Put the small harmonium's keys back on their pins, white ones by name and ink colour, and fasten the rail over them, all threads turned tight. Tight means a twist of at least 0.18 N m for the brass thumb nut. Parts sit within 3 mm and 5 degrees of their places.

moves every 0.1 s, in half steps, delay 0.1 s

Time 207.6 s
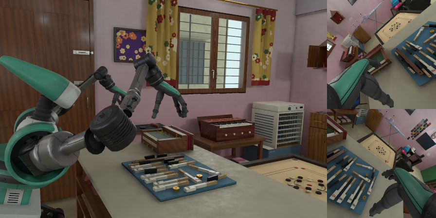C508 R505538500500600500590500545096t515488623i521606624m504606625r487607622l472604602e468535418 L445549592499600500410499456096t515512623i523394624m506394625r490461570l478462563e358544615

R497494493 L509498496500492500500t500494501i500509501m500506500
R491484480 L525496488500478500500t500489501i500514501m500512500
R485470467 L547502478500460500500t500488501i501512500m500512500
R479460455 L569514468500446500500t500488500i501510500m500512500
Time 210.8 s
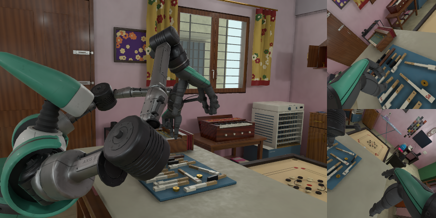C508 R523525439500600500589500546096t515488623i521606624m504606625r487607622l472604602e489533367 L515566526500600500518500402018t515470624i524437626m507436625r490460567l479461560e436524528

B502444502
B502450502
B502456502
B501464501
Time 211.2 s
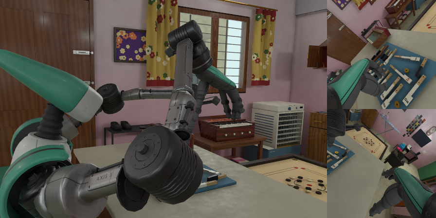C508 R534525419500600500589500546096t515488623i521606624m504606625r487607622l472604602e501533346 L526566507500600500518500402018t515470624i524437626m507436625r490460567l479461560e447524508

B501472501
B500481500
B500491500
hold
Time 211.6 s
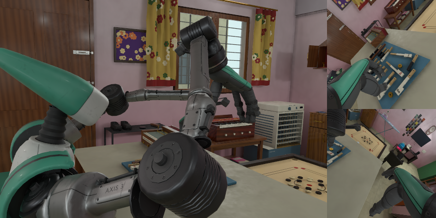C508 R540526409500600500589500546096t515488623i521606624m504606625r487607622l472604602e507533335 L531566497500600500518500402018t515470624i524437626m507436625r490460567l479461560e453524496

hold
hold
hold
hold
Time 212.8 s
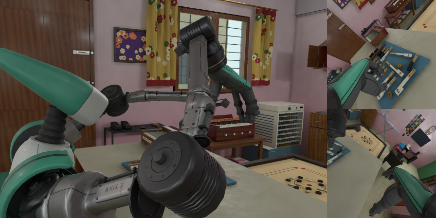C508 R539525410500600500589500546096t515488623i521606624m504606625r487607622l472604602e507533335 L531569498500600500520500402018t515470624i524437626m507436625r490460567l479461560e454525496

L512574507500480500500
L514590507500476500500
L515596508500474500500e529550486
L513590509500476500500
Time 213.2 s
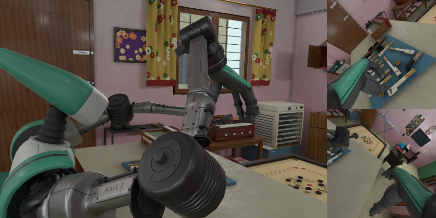C508 R539525410500600500589500546096t515488623i521606624m504606625r487607622l472604602e507533335 L533586500500600500535500406018t515470624i524437626m507436625r490460567l479461560e459533496

L511574508500480500500
L507554506502486499500
L504534503502490499500
L503516501
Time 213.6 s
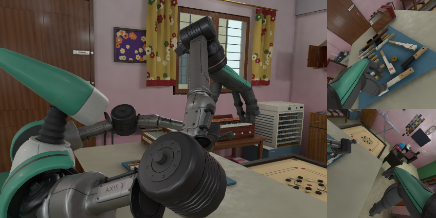C508 R539525410500600500589500546096t515488623i521606624m504606625r487607622l472604602e507533335 L535600502500600500547500412018t515470624i524437626m507436625r490460567l479461560e464543493

L500506500
hold
hold
hold
hold
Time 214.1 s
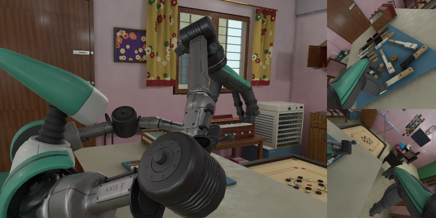C508 R539525410500600500589500546096t515488623i521606624m504606625r487607622l472604602e507533335 L535601502500600500549500413018t515470624i524437626m507436625r490460567l479461560e464544492

hold
L500514496499502498500
L501530493
L499536494500502500500
L501532497t500497500i500504500m500503500
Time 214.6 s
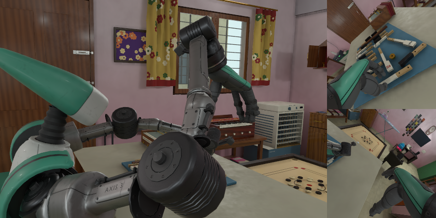C508 R539525410500600500589500546096t515488623i521606624m504606625r487607622l472604602e507533335 L535606500500600500548500412018t515470624i524437626m507436625r490460567l479461560e465546493

L500520500t500495500i500506500m500505500
Li500506500m500506500
Lt500496500i500507500m500506500
Lt500499499i500503499m499501499
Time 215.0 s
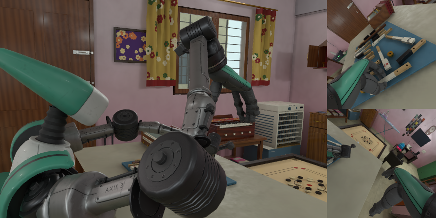C508 R539525410500600500589500546096t515488623i521606624m504606625r487607622l472604602e507533335 L535609501500600500547500412010t515467625i524442627m507442626r490460567l479461560e465548493

Lt500494498i499504498m499502498r500500498l500500499
L500496500t501492497r500500497l500500497
L498480501t501492498
L496456506t501494499r500500497l501500497e496476500
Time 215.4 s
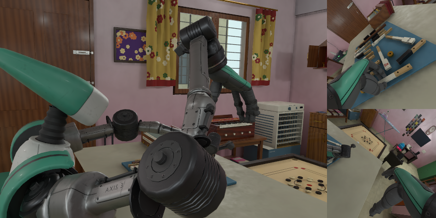C508 R540525410500600500589500546096t515488623i521606624m504606625r487607622l472604602e507533335 L535608501500600500547500412009t515467624i524443626m506442625r490460564l479461557e465547493

L491434519500498500500r500500497e488462503
L486418535r500500497l500499498
L474416561498494501500
L462422584498492501500
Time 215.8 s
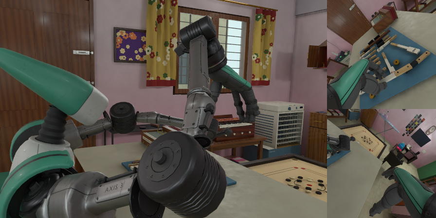C508 R539525410500600500589500546096t515488623i521606624m504606625r487607622l472604602e507533335 L533594506500600500548500412010t515467625i524443626m506442625r491460561l479460555e462541495

L455436601499490503500t501493498r499499499l500499499
L449448608499490503500e457474549
L443460609499490503500e453478551
L438466609501490502500e452480549
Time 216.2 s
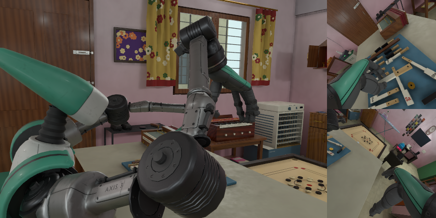C508 R539525410500600500589500546096t515488623i521606624m504606625r487607622l472604602e507533335 L524582527499600499555500416009t515467624i524443626m506441625r490459560l478459554e454535505

L434474608501488502500
L431478608500488500500
L426482606498488501500
L422486603499488503500e445496539
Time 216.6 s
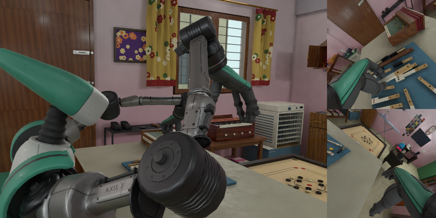C508 R539525410500600500589500546096t515488623i521606624m504606625r487607622l472604602e507533335 L510576550498600498561500421009t515467624i524443626m506441625r490459560l478459554e443532515

L418488598499488503500e444496535
L415490596501488502500e441498534
L411492593501488502500e440502533
L408492590499488503500e443506529
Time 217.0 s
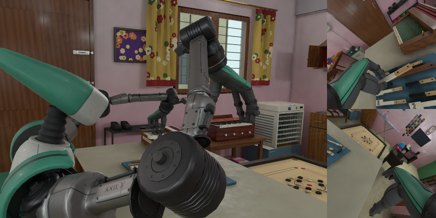C508 R539525410500600500589500546096t515488623i521606624m504606625r487607622l472604602e507533335 L492574571497600497568500427009t515467624i524443626m506441625r490459560l478459554e432531524

L404492587498488501500e445508528
L401492582500488500500e443504525
L399490576501488502500
L395490574499490503500
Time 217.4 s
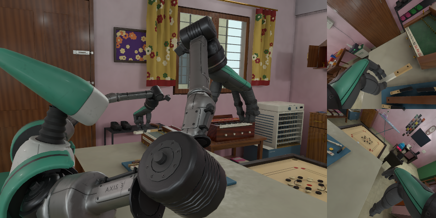C508 R539525410500600500589500546096t515488623i521606624m504606625r487607622l472604602e507533335 L472573589497600496574499433009t515467624i524443626m506441625r490459560l478459554e420533530

L394490570499490503500
L394486565501488502500
L406484553501490502500
L420482542500492500500e469514510
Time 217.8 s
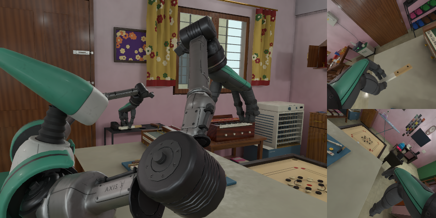C508 R539525410500600500589500546096t515488623i521606624m504606625r487607622l472604602e507533335 L449570603496600495579500439009t515467624i524443626m506441625r490459560l478459554e409535533

L443480529500494500500e481514507
L462484518
L484490508
hold
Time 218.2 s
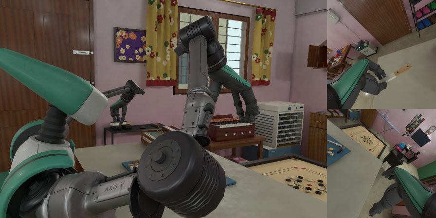C508 R539525410500600500589500546096t515488623i521606624m504606625r487607622l472604602e507533335 L438567609497600494581499441009t515467624i524443626m506441625r490459560l478459554e404537535

hold
hold
hold
B500501499
B499505497
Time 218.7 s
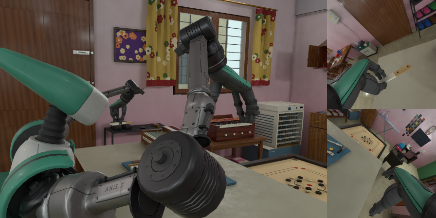C508 R539525410500600500589500546096t515488623i521606624m504606625r487607622l472604602e507533335 L438567609496600495581500441009t515467624i524443626m506441625r490459560l478459554e404537535

B497510494
L496500502 B495516490
B494522487
B493528483
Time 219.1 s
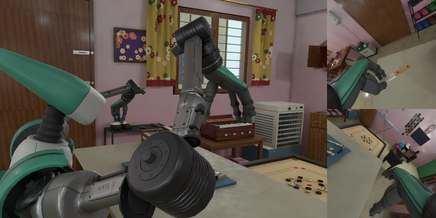C508 R536525411500600500590500544096t515488623i521606624m504606625r487607622l472604602e504533336 L440566611496600495580500440009t515467624i524443626m506441625r490459560l478459554e403537538

B492532480
B491537477
B490541475
B489545473
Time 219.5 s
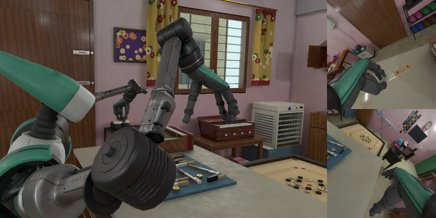C508 R527525414500600500592500539096t515488623i521606624m504606625r487607622l472604602e490533341 L442566620496600495576500435009t515467624i524443626m506441625r490459560l478459554e402537548

B489548471
B488551469
B487554467
B487556465
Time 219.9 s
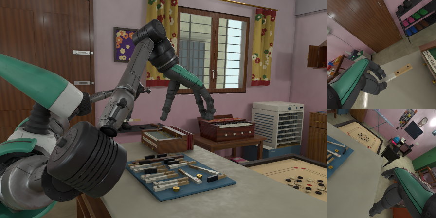C508 R511525421500600500596500530096t515488623i521606624m504606625r487607622l472604602e466533353 L448567634495600495569500428009t515467624i524443626m506441625r490459560l478459554e400537568

B487557465
B486558465
B486558465
B486558464
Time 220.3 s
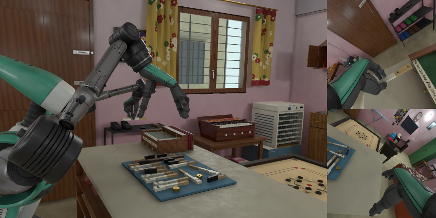C508 R498525428500600500598500521096t515488623i521606624m504606625r487607622l472604602e449533362 L454567646495600496562500422009t515467624i524443626m506441625r490459560l478459554e401537582

B487557465
B487556466
B487554467
B488551469
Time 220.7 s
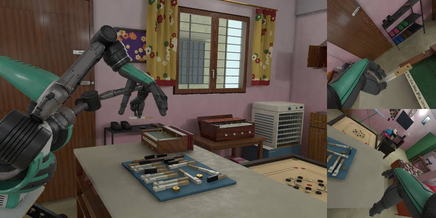C508 R483525438500600500599500511096t515488623i521606624m504606625r487607622l472604602e429533377 L462567659495600496554500416009t515467624i524443626m506441625r490459560l478459554e403537601

B489548471
B489544473
B490540475
B491536478
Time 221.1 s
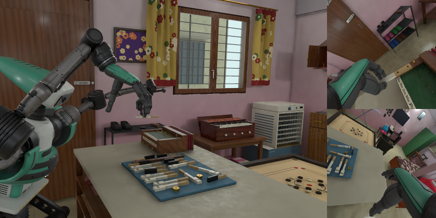C508 R471525448500600500600500501096t515488623i521606624m504606625r487607622l472604602e409533395 L471567670494600497546500411009t515467624i524443626m506441625r490459560l478459554e407537620

B492531480
B493526483
B495521487
B496516491
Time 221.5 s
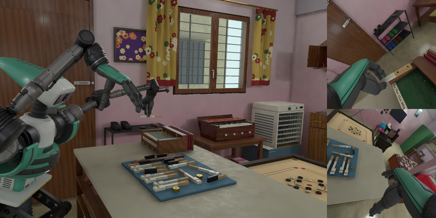C508 R466525453500600500600500497096t515488623i521606624m504606625r487607622l472604602e402533402 L476567675494600497542500409009t515467624i524443626m506441625r490459560l478459554e409537627

B497510494
hold
hold
hold
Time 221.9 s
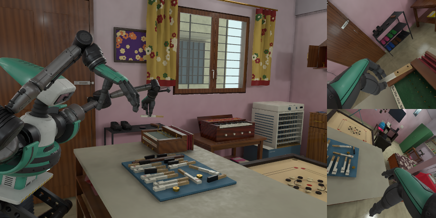C508 R464525455500600500600500495096t515488623i521606624m504606625r487607622l472604602e399533406 L477567677494600497540500408009t515467624i524443626m506441625r490459560l478459554e410537630

hold
hold
hold
hold
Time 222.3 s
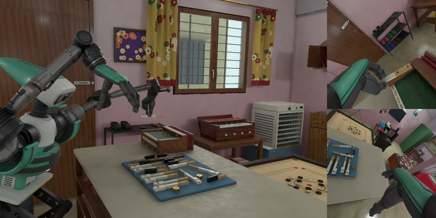C508 R464525454500600500600500495096t515488623i521606624m504606625r487607622l472604602e399533405 L477567676494600497540500408009t515467624i524443626m506441625r490459560l478459554e410537630

hold
L497512499
L496530500
L496550500
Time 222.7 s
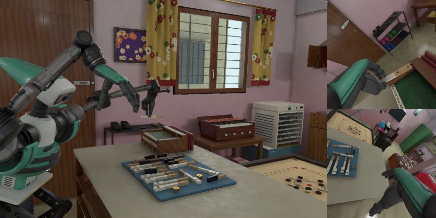C508 R464525454500600500600500495096t515488623i521606624m504606625r487607622l472604602e399533405 L477568676494600497540500408009t515467624i524443626m506441625r490459560l478459554e410537631

L496560500
L496564500
L496560500500498500500
L496546500
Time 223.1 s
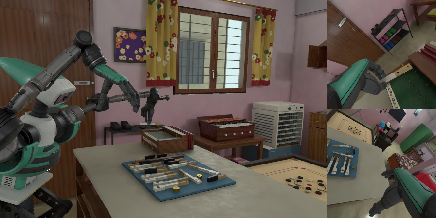C508 R464525454500600500600500495096t515488623i521606624m504606625r487607622l472604602e399533405 L476581676494600497540500409009t515467624i524443626m506441625r490459560l478459554e407542635

L497530499
L499514498
hold
hold
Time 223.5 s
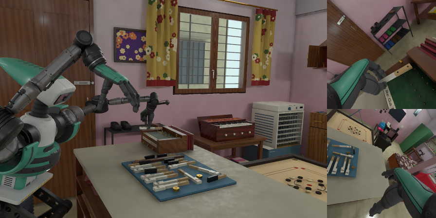C508 R464525454500600500600500495096t515488623i521606624m504606625r487607622l472604602e399533405 L476587676494600497541500409009t515467624i524443626m506441625r490459560l478459554e405545636

hold
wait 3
L504500503498496501500
L511502504497494499500
L513502505497494499500
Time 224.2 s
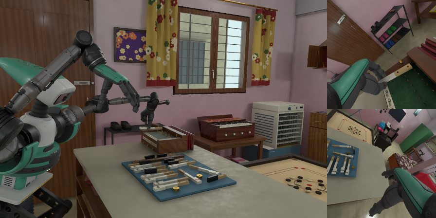C508 R464525454500600500600500495096t515488623i521606624m504606625r487607622l472604602e399533405 L476587676494600496543499410009t515467624i524443626m506441625r490459560l478459554e406545636

L511502504497494499500
L505502502
L501504502
L498506501
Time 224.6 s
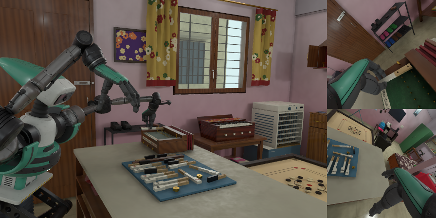C508 R464525454500600500600500495096t515488623i521606624m504606625r487607622l472604602e399533405 L478588677495600495546498411009t515467624i524443626m506441625r490459560l478459554e410545633

L498506501
L498504501
L499504503500498500500
L500504500
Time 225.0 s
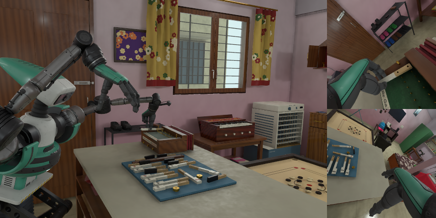C508 R464525454500600500600500495096t515488623i521606624m504606625r487607622l472604602e399533405 L478589677495600495546498411009t515467624i524443626m506441625r490459560l478459554e410545634

L501504497
L501504497e501492497
L500504500e499494498
L498502501
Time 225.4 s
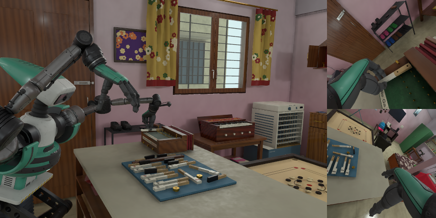C508 R464525454500600500600500495096t515488623i521606624m504606625r487607622l472604602e399533405 L478590677495600495546498411009t515467624i524442626m506441625r490459560l478459554e410545633

hold
hold
hold
L499498498
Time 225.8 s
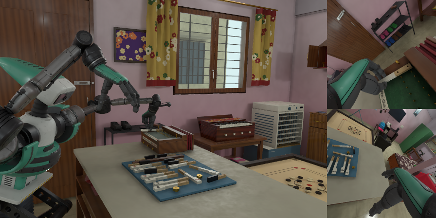C508 R464525454500600500600500495096t515488623i521606624m504606625r487607622l472604602e398533405 L478591677495600495546498411009t515467624i524442626m506441625r490459560l478459554e410545634

hold
hold
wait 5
L498498501501502502500t500497499i499502499m500501500
L498498501499504503500t501500500i500501500m500501500
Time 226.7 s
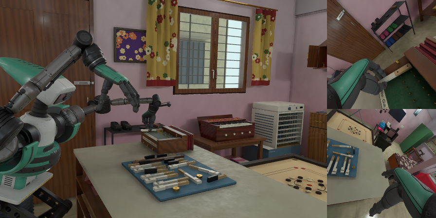C508 R464525454500600500600500495096t515488623i521606624m504606625r487607622l472604602e398533405 L478591677495600495546498411009t515467624i524442626m506441625r490459560l478459554e410545634

Lt500501500i500499500m500499500
L499498498t500501500i500498500m500498500
Lt500502500i500497500m500497500
Lt500503500i500495500m500496500r500500501l500500501
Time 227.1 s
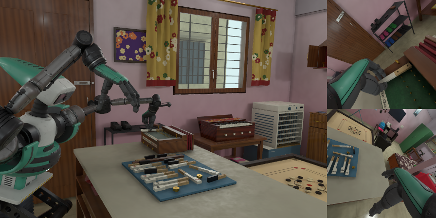C508 R464525454500600500600500495096t515488623i521606624m504606625r487607622l472604602e398533405 L478590677493600494545498411012t515468625i524441626m506440625r490459560l478459554e410545634

Lt500502500r500500502l500502503
L499496498r500501503l500501503
L499484489500506500500r500501503l501501503
L499474474500516500500r500500502l501501503
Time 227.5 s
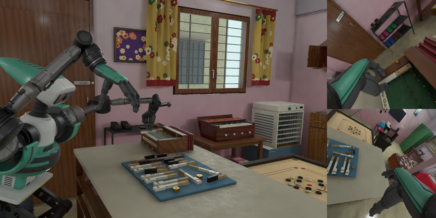C508 R464525454500600500600500495096t515488623i521606624m504606625r487607622l472604602e398533405 L478590677493600494545498411019t515470625i524436626m506437625r490460562l478460556e410545634

L501476446502534499500r500500502
L504484419502550499500t500499500r500500502
L503494395502558499500
L506500380500560500500
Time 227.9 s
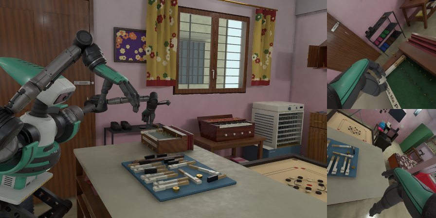C508 R464525454500600500600500495096t515488623i521606624m504606625r487607622l472604602e398533405 L478586664493600497518499402019t515470625i524436626m506436625r490460565l479461559e400546639

L505504374499554498500
L507504373499546498500
L507508373499536498500
L507510373499528498500
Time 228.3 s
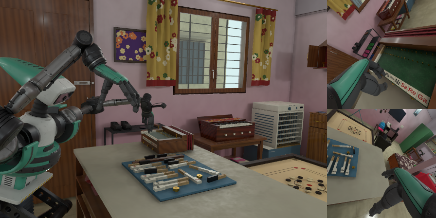C508 R464525454500600500600500495096t515488623i521606624m504606625r487607622l472604602e398533405 L479586641494600501485500401018t515470624i524436626m506436625r490460566l479461559e397548641

L506514371497518499500e535474477
L506514371497510499500e545464468
L507514373498500496500e555460457
L507516373498492496500e565462445
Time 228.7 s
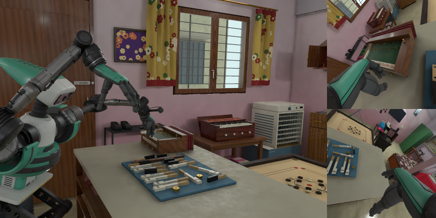C508 R464525454500600500600500495096t515488623i521606624m504606625r487607622l472604602e399533405 L481589611496600501470500405018t515470624i524436626m506436625r490460566l479461559e407541634

L505518374497484499500e574468432
L505518374497476499500e576474422
L507518375499466498500e576466402
L506520376499456498500e572464384
